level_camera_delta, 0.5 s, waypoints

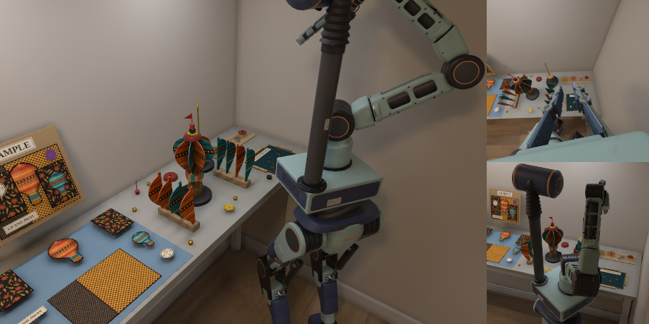R 208 249 1211, -60 69 41, 42 -16 89, 24. Base. Camera 794, 2 52 85, 100 -3 0

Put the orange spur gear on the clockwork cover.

R482522572500524510500
